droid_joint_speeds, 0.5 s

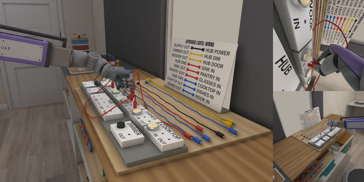R joints 7 76 59 -69 -50 17, 647 -241 933, -16 -84 -51, 99 -17 -3, 0, tips 15 39 122, 16 62 122, 7 32 73, -8 30 66, -17 31 58. Torso joints 686. Base. Camera 224 -963 1212, 51 81 -30, 84 -54 -1

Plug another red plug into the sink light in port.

[-0.01, -0.03, 0.009, -0.02, 0.00, 0.04, 1.00, 0.000, 0.002, -0.002, 0.001, -0.004, 0.000, 0.000, 0.000, -0.003, 0.000, 0.000, 0.000, 0.001, 0.000, -0.002, 0.000, 0.000, 0.000, 0.000]
